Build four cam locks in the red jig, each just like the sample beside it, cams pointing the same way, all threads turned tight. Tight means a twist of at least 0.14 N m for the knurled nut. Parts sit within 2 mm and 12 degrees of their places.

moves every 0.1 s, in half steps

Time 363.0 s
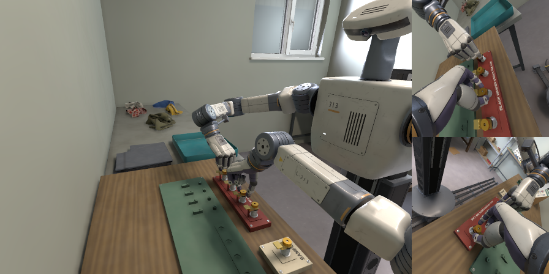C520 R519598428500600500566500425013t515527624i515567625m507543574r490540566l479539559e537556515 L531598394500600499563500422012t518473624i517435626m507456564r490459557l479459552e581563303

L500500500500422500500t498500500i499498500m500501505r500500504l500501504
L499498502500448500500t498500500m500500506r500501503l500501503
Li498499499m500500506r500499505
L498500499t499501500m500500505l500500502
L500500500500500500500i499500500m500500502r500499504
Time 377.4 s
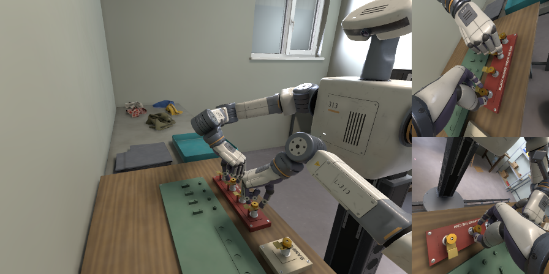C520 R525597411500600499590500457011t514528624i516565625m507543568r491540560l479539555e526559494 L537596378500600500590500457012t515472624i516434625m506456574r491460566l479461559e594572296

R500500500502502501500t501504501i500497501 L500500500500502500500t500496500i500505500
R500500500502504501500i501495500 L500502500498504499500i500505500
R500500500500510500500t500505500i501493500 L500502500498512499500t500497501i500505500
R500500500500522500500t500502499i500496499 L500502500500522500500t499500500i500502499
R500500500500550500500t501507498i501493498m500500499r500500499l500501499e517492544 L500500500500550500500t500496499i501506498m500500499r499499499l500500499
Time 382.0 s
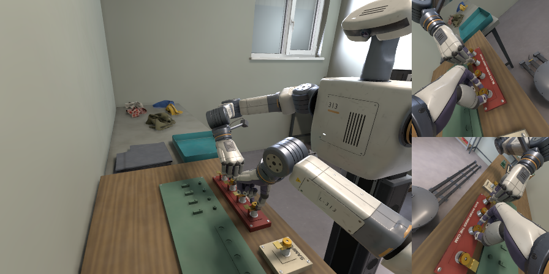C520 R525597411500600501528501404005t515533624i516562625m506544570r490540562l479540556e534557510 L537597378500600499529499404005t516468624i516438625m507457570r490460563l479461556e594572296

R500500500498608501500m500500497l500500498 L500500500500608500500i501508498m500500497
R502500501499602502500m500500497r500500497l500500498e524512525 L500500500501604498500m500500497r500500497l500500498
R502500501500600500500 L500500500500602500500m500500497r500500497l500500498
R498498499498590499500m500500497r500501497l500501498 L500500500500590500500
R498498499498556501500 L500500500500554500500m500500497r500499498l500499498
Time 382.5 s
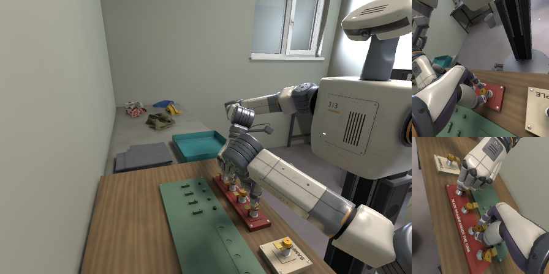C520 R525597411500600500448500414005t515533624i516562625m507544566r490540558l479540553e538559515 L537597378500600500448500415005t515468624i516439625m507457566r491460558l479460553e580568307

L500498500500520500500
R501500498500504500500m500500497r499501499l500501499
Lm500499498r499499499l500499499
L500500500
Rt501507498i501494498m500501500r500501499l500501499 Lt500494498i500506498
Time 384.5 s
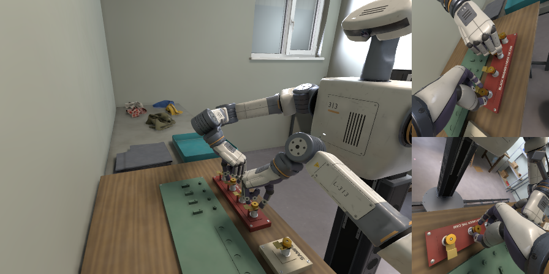C520 R525597411500600499590500457012t515528624i515566625m506544572r490541565l478540558e526560494 L537597378500600500591500457011t515472624i516434625m506457573r490459565l479461559e594576298

R499502502502500501500m500500502l501500501
Rm500500502r500499501 Lm500499501
R500500500
Rt500504500i500496500l500499501 Lt500496500i500504500
R500500500500502500500 L502500501500502500500
R500500500500506500500t500504500i500496500 L502502501500508500500i500504500
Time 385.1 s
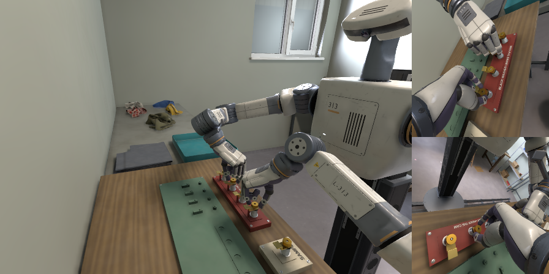C520 R525597411500600500590500456009t515530624i515564625m506544574r490540566l478539560e526560494 L537597378500600499590500457008t515469624i516436625m506456574r490460566l479461560e594576298

R499500502500514500500t500504500i500496500 L501502498500516500500t500497500i500505500
R500500500500532500500t500499500i500496500e510492530 L499500498500532500500t500501500i500502500
R500500500500566500500t501502499i501498499 L500500500500566500500t500496499i500506498m500500498r500500499l500499499
R499500502500596500500t501506498i501494498m500500498r500501498l501501498 L500500500500596500500t500493498i501508497m500500497r500500497l501500497
R499500502498614499500t502509498i501493498m500500497r500500497 L500500500500612500500t500492498m500500497l501499497
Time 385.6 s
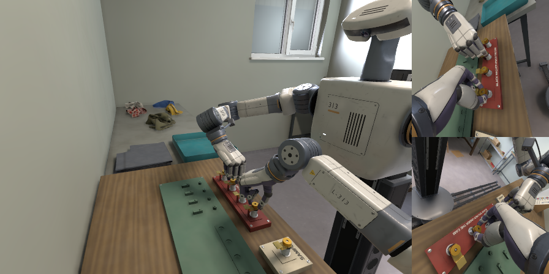C520 R525597411500600501564501423007t514531624i516562625m506544574r490540565l478539559e530558504 L537597378500600499564499423006t516468624i515439625m506456573r490460565l479461558e596572294

R499500502498614501500m500500497r500500497l501501497 L500500500500614500500t500492498i502508498m500500497r500500497
R500500500498610501500i501493498m500500497r500500497 L500500500502610499500i501508498m500500497r500500497l501500498
R500500500500606500500m500500497r500500497l501500498 L500498500502606499500m500500497r500500497l500500498
R500500500500602500500m500500497r500500497l500500498e518516517 L500500500500602500500m500500497r500500497l500500498
R500500500500600500500m500500497r500500497l500500498 L500500500500600500500
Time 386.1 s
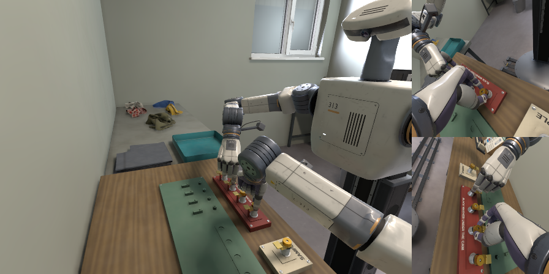C520 R525597411500600501477501403006t515532624i516562625m507544569r490540561l479540556e538557516 L537597378500600500477500403006t516468624i515439625m507456568r490460560l479460555e585568301

R500500500498578501500 L499500502500578500500m500500497r500499497l500499498
R498498499498540501500m500500497r500501497l500501498 L499498502500538500500
Lt499492498m500500497l500499498
Rm500500497l500501498 L501500498m500500497r499499498l500499498
L500500500500500500500
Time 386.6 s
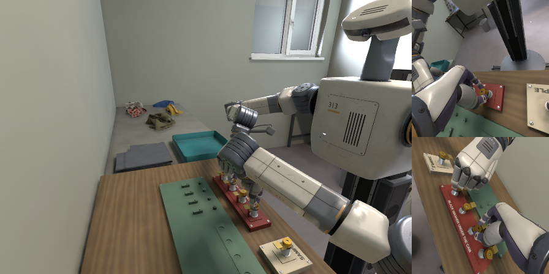C520 R525597411500600500445500417006t515532624i516562625m507544565r490541557l478541553e538560515 L537597378500600500445500416006t515468624i515439625m507456564r490459557l478459552e578566307

Rm500501498r499501499l500501498
Rt501505499i501495499r500501499l500501499 Lt500495498i501506498r500499500
R502500499500498500500t500501500i500499500m500500501r500500501l500500501 L500500500500498500500t500498500i500502500r500500501
R502500499500488500500t500499500i500501500r500499501 L500500500500488500500t500501500i500499500m500500501
R502502501500456500500t500497500i500503500e503476511 L501500498500456500500t500503500i500496500
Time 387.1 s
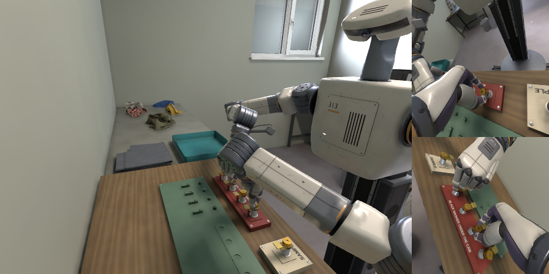C520 R525597411500600500447500415008t515531624i516563626m507544564r490541558l478541552e538560515 L537597378500600500447500415007t515469624i515438626m507456563r490459557l478458551e579567307

R500502500502424501500 L501500498500424500500t500503500
R499500502500408500500 L501500498500406500500
R500498500500402500500 L500500500500402500500m500500502r500501503l500501501
R498500499498400499500m500499504r500500502l500500502 L500500500500400500500m500503504r500501506l501502505
R499500498501394498500i499500500 L499500502499396502500m500501507l500501504e546522475
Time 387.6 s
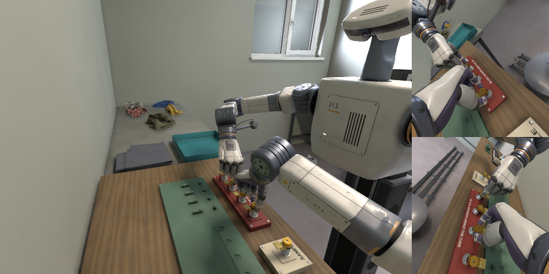C520 R525597411499600500520500402011t515529624i516565625m507544565r490541558l478541553e536557513 L537597378500600499520499402011t515472624i515434625m507457566r490460560l478460553e591569296

R500500500501388498500t500499500i499501500m500500502 L500502500501390502500m500499505r500501503l500501503e539540494
R500498500500382500500m500500502r500500502l501498503 L500500500502384501500m500500504r500500502l500500502
R500500500500388500500m500500502l501498503 L500498500502388501500m499500502r500500502
R500500500500422500500r500500502 L499498502501422502500m499500502r500500502l501500502
R500500500m500500502r500500502l501499502 Lm500500502r500500502
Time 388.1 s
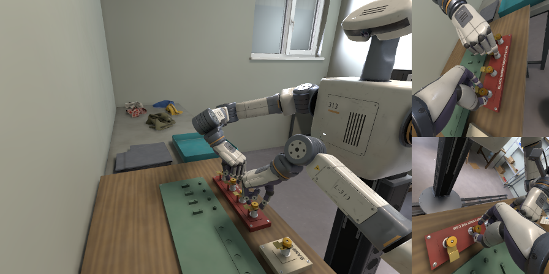C520 R525597411500600500589500454012t515528624i515566626m507543570r490541561l478539557e526559495 L537597378499600500589501454011t515472624i515434625m506457572r490460564l478460557e596577298

Rm499500502r500500502l500500502 L500500500498492499500m500500502l500500502
Rm499500502r500500502 Lm500499502
Rm500500502r500500502l500500501 Lm500499501
Rt500505500i500494500m500501503r500500503 L498502499500502500500t500495500i500505500
R500500500500502500500 L500502500500504500500
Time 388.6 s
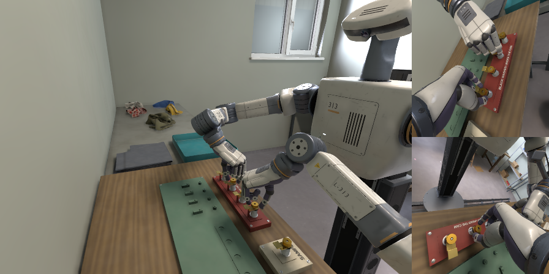C520 R525597411500600500590500457011t515529624i515565626m506543573r490540565l478539559e526559494 L537597378499600499590500457010t515471624i515435626m506457574r490460566l478460559e595577298

R502500501500508500500i500494500r500500501 L500502500500508500500i500505500
R500500500500516500500t500499500i500498500 L500500500501516498500t500499500i500502500
R500502500500538500500t501504499i501494498m500500499r500500499 L500500500501538498500t501496499i501506498m500500499r500500499
R499502502500572500500t501509498i501490497m500500497r500500497l501500498 L500502500500574500500t501492498i502510497m500500497r500500497l501500498
R499500502500602500500t501510497i501491497e540486582 L500500500500602500500e499478487
